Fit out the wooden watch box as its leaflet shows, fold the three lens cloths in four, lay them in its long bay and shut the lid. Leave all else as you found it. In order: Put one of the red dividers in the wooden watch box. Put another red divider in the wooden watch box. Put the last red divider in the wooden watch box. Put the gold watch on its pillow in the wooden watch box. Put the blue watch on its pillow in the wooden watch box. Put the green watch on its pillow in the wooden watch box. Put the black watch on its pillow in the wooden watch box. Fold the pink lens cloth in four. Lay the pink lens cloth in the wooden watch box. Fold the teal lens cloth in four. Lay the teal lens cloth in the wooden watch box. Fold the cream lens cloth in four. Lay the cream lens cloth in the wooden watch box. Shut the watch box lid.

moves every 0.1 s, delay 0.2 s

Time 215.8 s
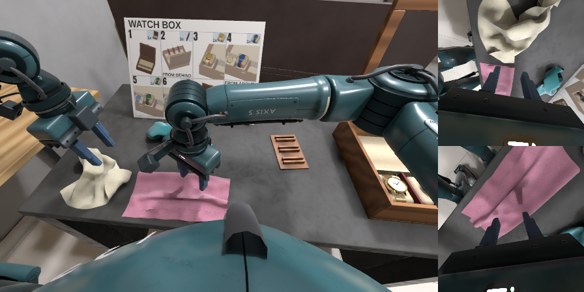C548 R485596308494600499417495556049e564539308 L434581316516599499517499599044e371536265 E506549

R491504504501484499500 L490489512
R491505504500484499500 L491489512501502501500
R491505503500484498500 L491489512
R492504503500485498500 L491490512501501501500
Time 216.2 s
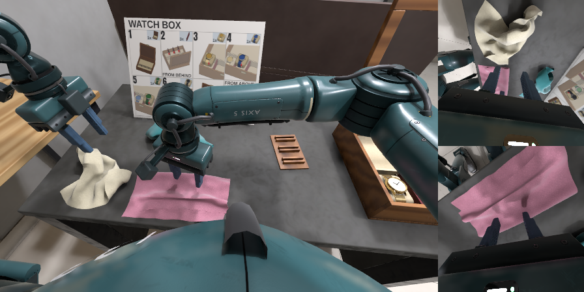C548 R481598310497600500406497534049e558539308 L429576321515599498519499598044e372536267 E506549

R493503503501487498500 L492491511500502501500
R495503503501490499500 L494493508
R496502502500493500500 L496495505
R498501501500496500500 L498497503
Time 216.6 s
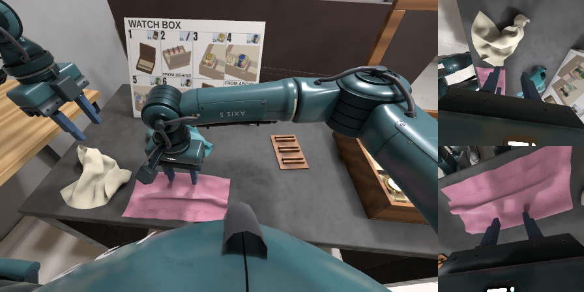C548 R478600311500600500401500513049e553539308 L426572326514599498522499598044e373535270 E506549

hold
R500500500 L500500500
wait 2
R500502499
R499504497
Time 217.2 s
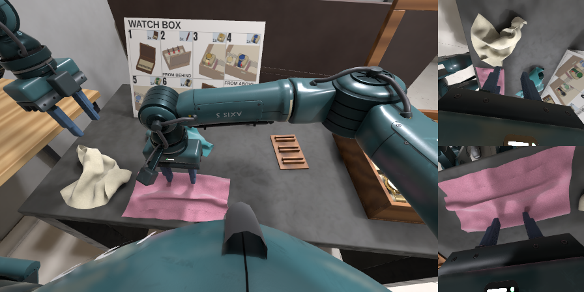C548 R477600311500600500400500508049e552539308 L425571327514599498522499598044e373535271 E506549

R499506495
R499507494
R499507493
R499505492
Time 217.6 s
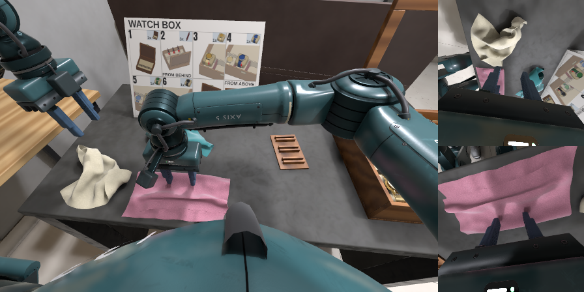C548 R477602310500600500400500508049e551540308 L425571327514599498522499598044e373535271 E506549

R499503492
R499501492
R499500491
R499500491
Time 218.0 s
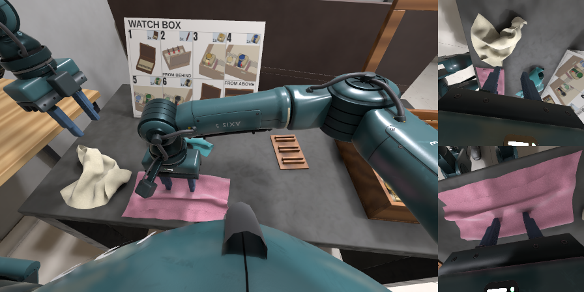C548 R477604307500600500400500508049e551541308 L425571327514599498522499598044e373535271 E506549

R499500492
R499500493
R499500494
R499500496
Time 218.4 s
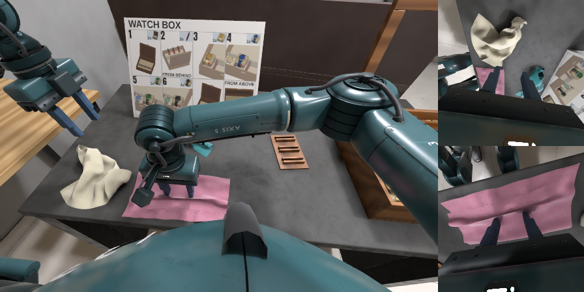C548 R476604303500600500400500508049e550541308 L425571327514599498522499598044e373535271 E506549

R500500498
hold
hold
hold
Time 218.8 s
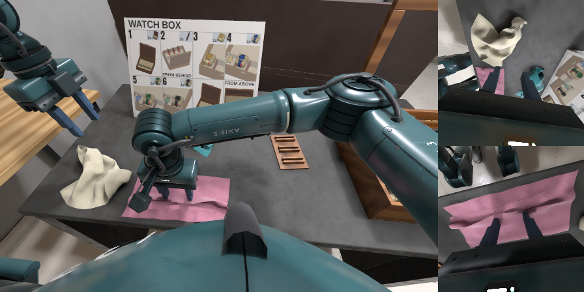C548 R476604302500600500400500508049e550541308 L425571327514599498522499598044e373535271 E506549

R500502500
R500504500
R500505500
R500500500
hold
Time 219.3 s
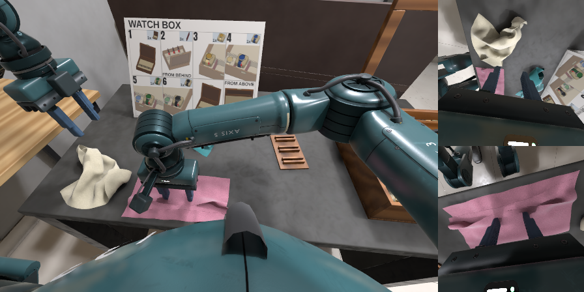C548 R476605302500600500400500508049e550542308 L425571327514599498522499598044e373535271 E506549

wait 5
R500501500
R500503500
hold
R500504500
hold
R500504500500500500490
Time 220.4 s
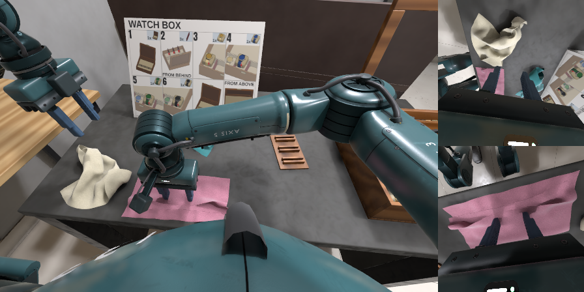C548 R476605302500600500400500508049e550542308 L425571327514599498522499598044e373535271 E506549

R500503500
hold
R500503500500500500497
hold
hold
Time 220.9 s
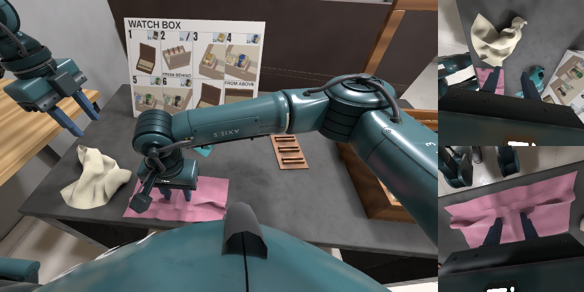C548 R476605302500600500400500508036e550542308 L425571327514599498522499598044e373535271 E506549

R500504500500500500490
R500503500500500500490
R500503500500500500496
hold
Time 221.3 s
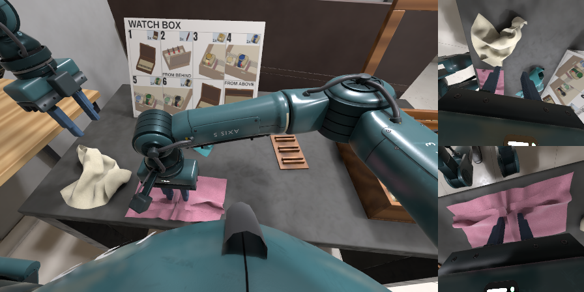C548 R476605302500600500400500508027e550542308 L425571327514599498522499598044e373535271 E506549

R500504501500500500490
R501503501500500500490
R500503500500500500496
hold
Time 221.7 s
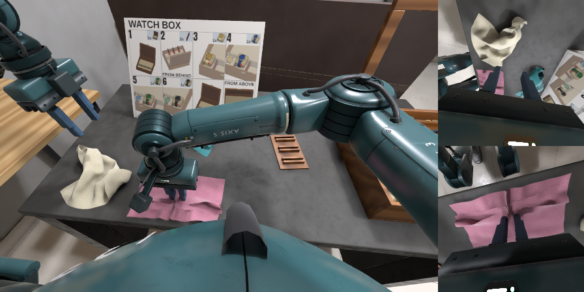C548 R476605302500600499400500508015e550542308 L425571327514599498522499598044e373535271 E506549

R500503500501500500494
R500503500500500500494
hold
hold
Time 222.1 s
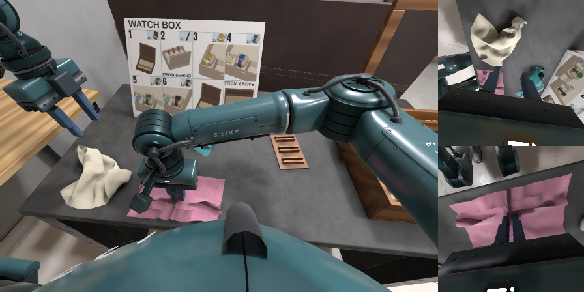C548 R476605302500600500400500508009e550542308 L425571327514599498522499598044e373535271 E506549

R500500500
R500497500
R500491501501500500500
R500486501
R501484501
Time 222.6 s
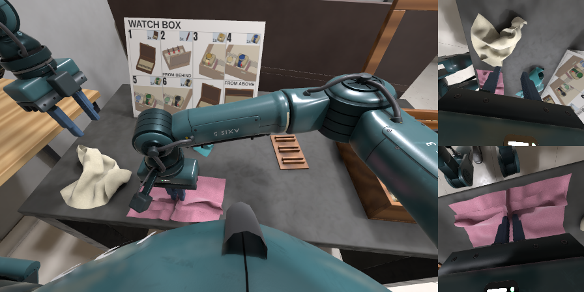C548 R476604302500600499400500508009e550541308 L425571327514599498522499598044e373535270 E506549

R501482501500501500500
R501478502
R502476502
R503474503
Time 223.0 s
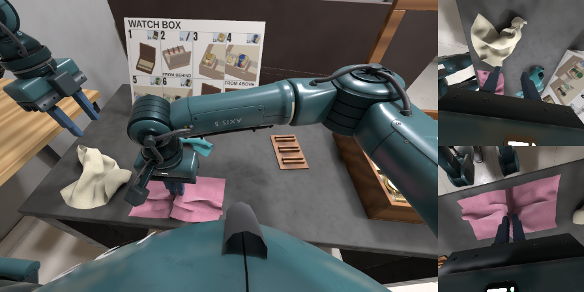C548 R476597302500600500400500509009e551538308 L425571327514599498522499598044e373535270 E506549

R503473503
R504473505
R505473506
R508472507
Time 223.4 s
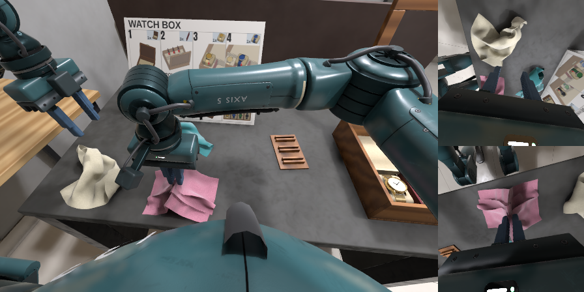C548 R477586303500600500400500509009e552532308 L425571327514599498522499598044e373535270 E506549

R509472508
R510474508
R509477508
R507482506
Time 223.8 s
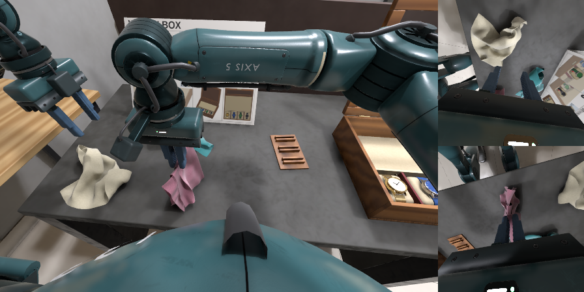C548 R480574306500600500400500509009e555526308 L425571327514599498522499598044e373535271 E506549

R505487504
R503494502
hold
R500500500
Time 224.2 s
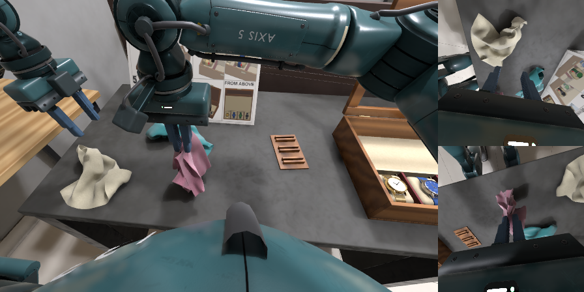C548 R484566309500600500400500509008e557522307 L425571327514599498522499598044e373535271 E506549

hold
hold
hold
hold
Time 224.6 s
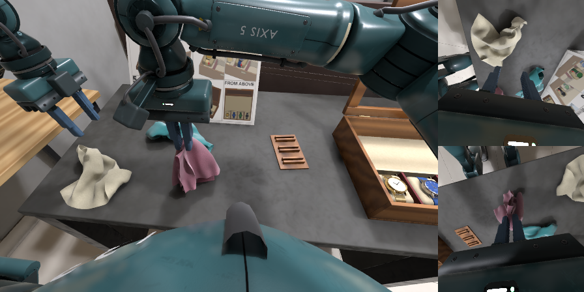C548 R484566309500600500400500509008e558522307 L425571327514599498522499598044e373535271 E506549

hold
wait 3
R502501499500503500500
R504501498500507500500
R507501498500511500500
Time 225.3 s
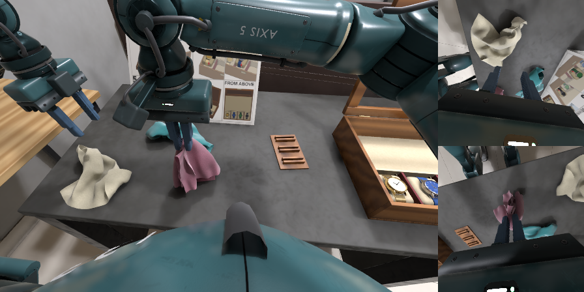C548 R484566309500600500400500509008e558522307 L425571327514599498522499598044e373535270 E506549

R509501497500513500500
R509501496500514500500
R509501496500514500500
R509501496500514500500
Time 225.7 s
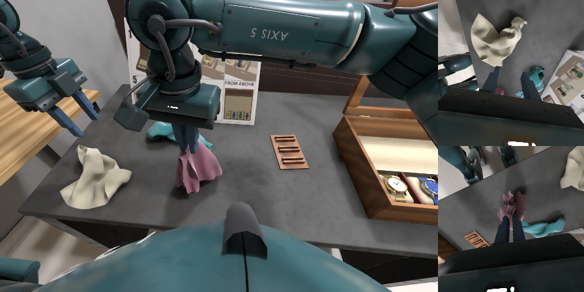C548 R487566308500600500403500526008e560522307 L425571327514599498522499598044e373535270 E506549

R510501496500515500500
R509501496500515500500
R509501496500514500500
R509501496500514500500
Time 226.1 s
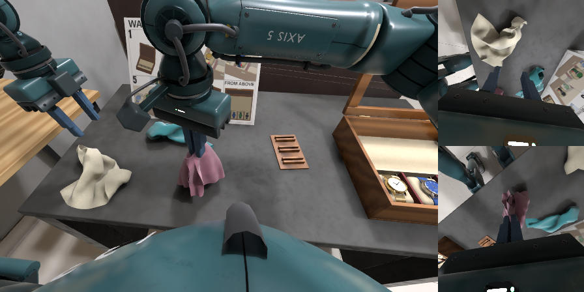C548 R491567306500600500411500546003e564521307 L425571327514599498522499598044e373535271 E506549

R509501496500514500500
R509501496500514500500
R509501496500514500500
R509501496500514500500
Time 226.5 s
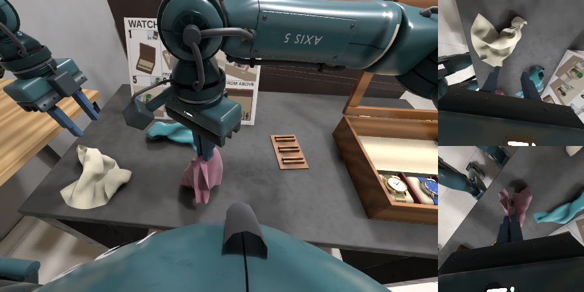C548 R495567304500600500423500564003e568521306 L425571327514599498522499598044e373535270 E506549

R509502496500514500500
R509502496500514500500
R509502496500515500500
R508503497500515500500
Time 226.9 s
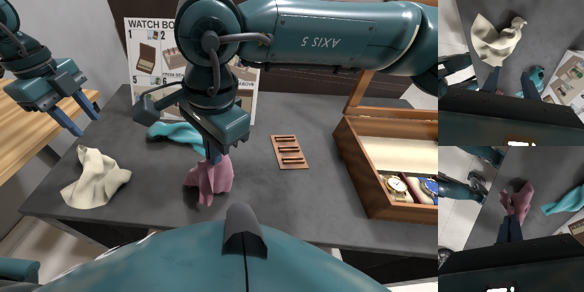C548 R499568303500600500438500579003e572520306 L425571327514599498522499598044e373535270 E506549

R508503497500514500500
R508503497500514500500
R508503496500514500500
R508503496500514501500
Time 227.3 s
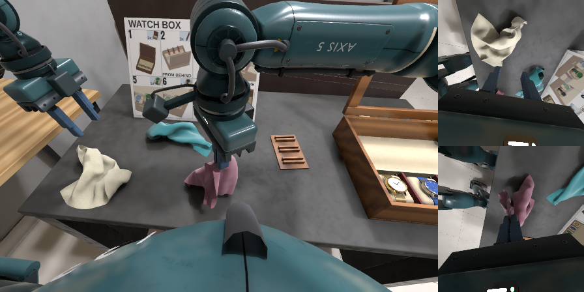C548 R502569301500600500456500590003e576520305 L425571327514599498522499598044e373535270 E506549

R508503497500514500500
R509503497500515500500
R508503496500514500500
R508503497500514500500
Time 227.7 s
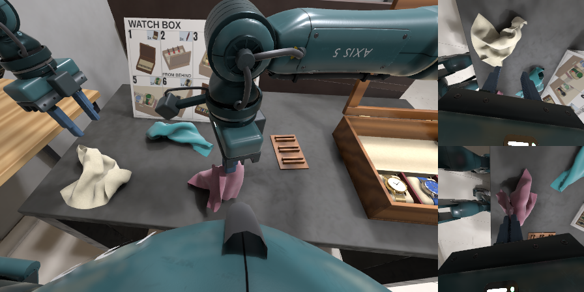C548 R506570300500600500477500597003e580520304 L425571327514599498522499598044e373535271 E506549

R508504497500514500500
R507504497500513500500
R507505498500511500500
R505507500500508500500
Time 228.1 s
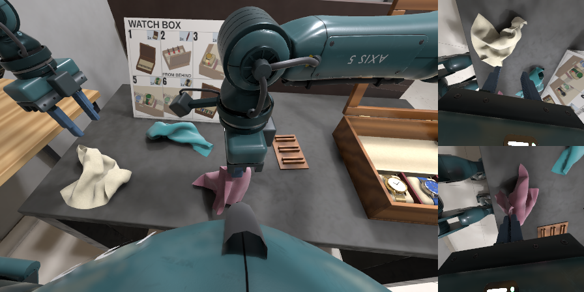C548 R509572298500600500498500600003e583520303 L425571327514599498522499598044e373535270 E506549

R504510502500505500500e503502499
R503511503e504502499
R502512505
R501513507
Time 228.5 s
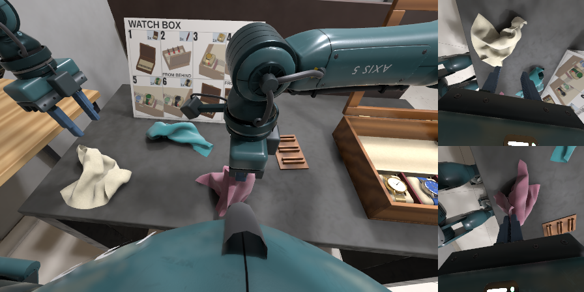C548 R511576298500600500509500600003e586521302 L425571327514599498522499598044e373535270 E506549

R501513508
R501512509
R501512510
R501512510
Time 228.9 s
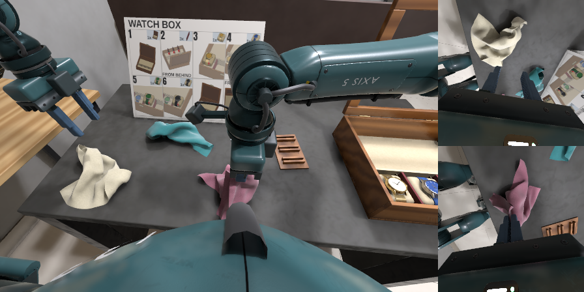C548 R512581301500600500508500600003e586523302 L425570327514599498522499598044e373535271 E506549

R501512510
R501512510
R501512510
R501511511
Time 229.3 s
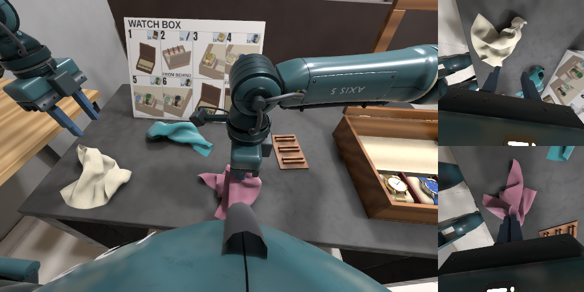C548 R512586306500600500508500600003e587527303 L425570327514599498522499598044e373535271 E506549

R501511511
R501511511
R501511511
R501511511
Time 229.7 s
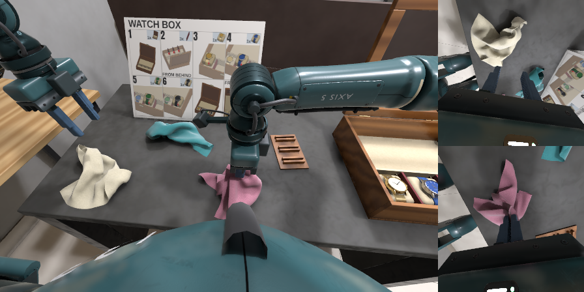C548 R513591310500600500508500600003e587530303 L425571327514599498522499598044e373535271 E506549

R501512511
R501511511
R501511511
R501510511
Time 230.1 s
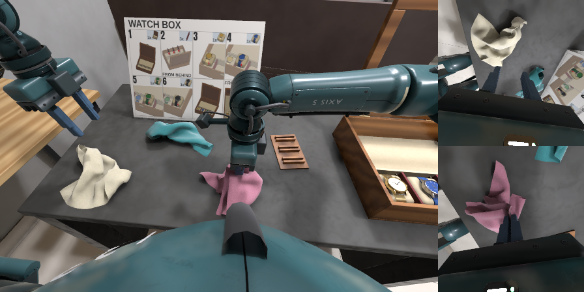C548 R513596315500600500508500600003e586532303 L425571327514599498522499598044e373535271 E506549

R501510511
R501509511
R501508510
R501507508
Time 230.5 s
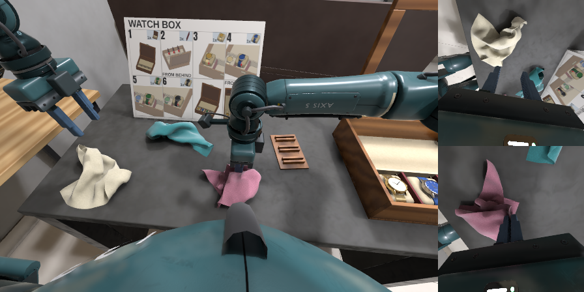C548 R514600320500600500508500600003e586535303 L425571327514599498522499598044e373535271 E506549

R501506507
R500504506
R500503505
hold
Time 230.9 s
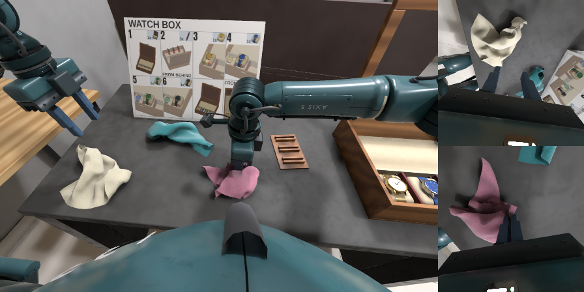C548 R514603324500600500508500600004e585537304 L425570327514599498522499598044e373535271 E506549

R500502501
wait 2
R500500500500500500504 L502500500
R500499500500500500514 L504500500500499500500
R500497500 L507501499
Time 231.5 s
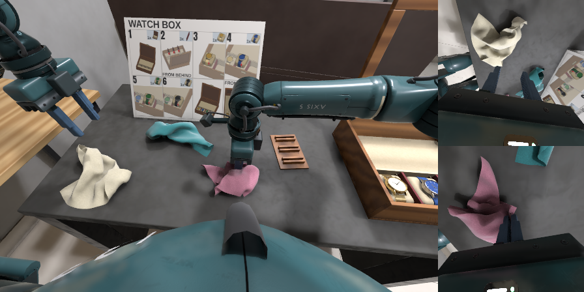C548 R514603324500600500508500600004e585537304 L425571327514599498522499598044e373535271 E506549

R500494500500500501511 L509501499500499500500
R501491499500500503500 L510501499500498500500
R502488499500500504505 L511501499
R502484499500501504500 L514501498499498500500
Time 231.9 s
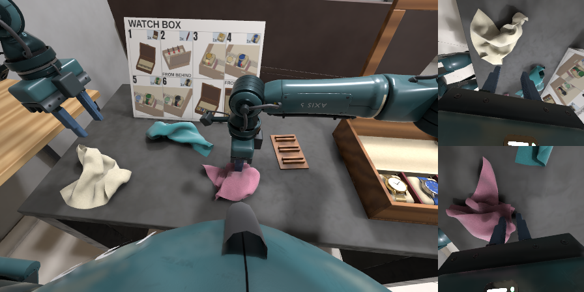C548 R514602324499600500508500600025e585536304 L428571327514599498521499598044e374535272 E506549

R501482498501500505505 L518502498499498500500
R502481498501500507500 L523504498500497500500
R503481497500500508500 L528505498500497500500
R504482497500500509500 L531505497499497500500
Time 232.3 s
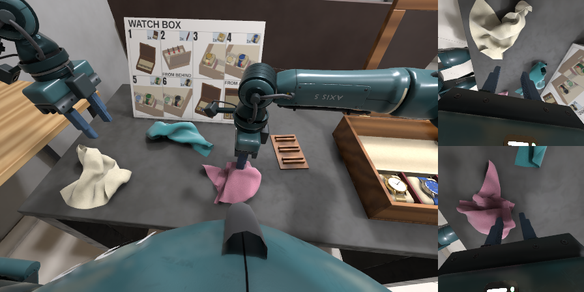C548 R515595324493600501509499600035e590534302 L434571326514599498518499598044e375535275 E506549

R504484497501500510503 L533505496499496500500
R504487496501500511500 L533506496499496500500
R504488496501500511500 L533506497500497500500
R504489496501500512500 L533508497500498500500
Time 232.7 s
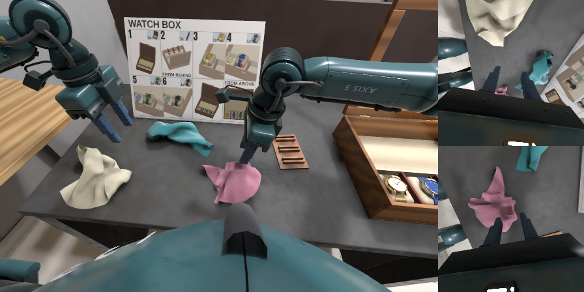C548 R516588322479598502509500600038e598534298 L447574325513599498513500599044e380536284 E506549

R504489495501500512503 L533509496500498499500e516500519
R504490495501500512500 L532511496
R504489495501500512500 L531511497
R505489495501500512500 L531513497499500500500
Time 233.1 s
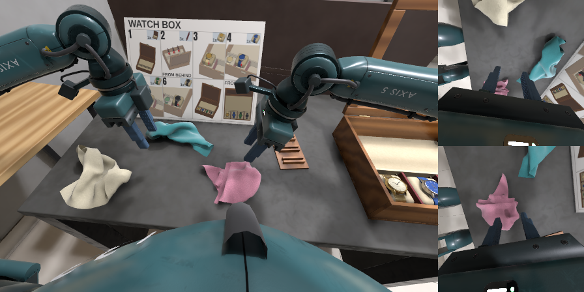C548 R518583321463593504509500600041e607536291 L461577324514599498509500600044e387537293 E506549

R505489496501500512504 L531513497
R504490496501500512500 L531513496
R504489495501499513500 L530513496
R505489495501499512500 L527513497
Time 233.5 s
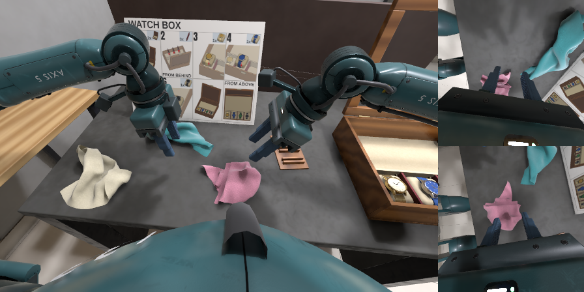C548 R520578319447585505509499600045e616539283 L474582323514599498508501600044e396539301 E506549

R505488495501500512503 L525513497
R505488496501500512500e512503481 L520513498
R505489496500500512500e513502480 L514514498
R504489495501500512500e509504482 L509513499
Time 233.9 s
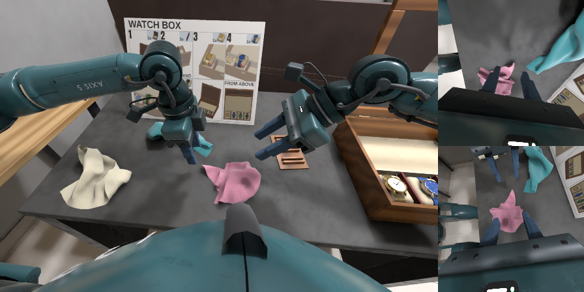C548 R522573317433574507509499600048e622542275 L486588321514599498508501600044e406542308 E506549

R504490495501500510500 L506511499
R504493497500500508500 L505509500
R502495498500500506505 L503507500
hold
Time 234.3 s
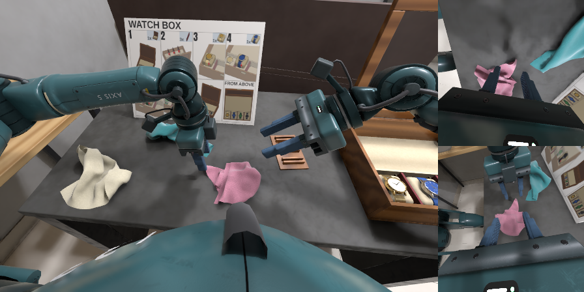C548 R524569315421561508509499600048e627544267 L491594321514599498508501600044e410545309 E506549

R500499500500500501497 L500501500
R500500500
hold
hold
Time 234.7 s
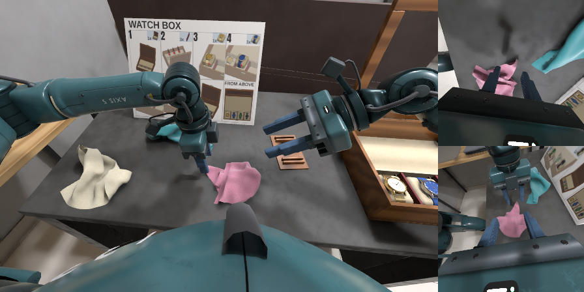C548 R524567314418557508509500600050e628545265 L492596321514599498508501600044e410546310 E506549

hold
L499502500500500500503
L498505501500500500497
L497509501
L497511501500500500497
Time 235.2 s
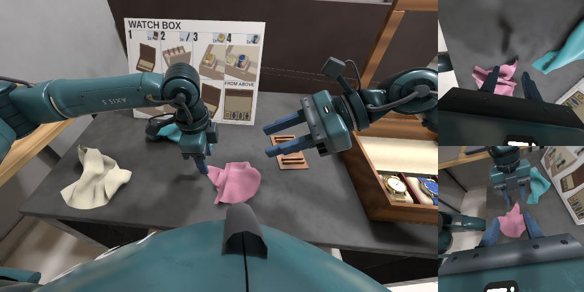C548 R524567314418557508509500600050e628545265 L491596321514599498508501600047e410546310 E506549

L497512501
L497511501
L498509501
L499507501
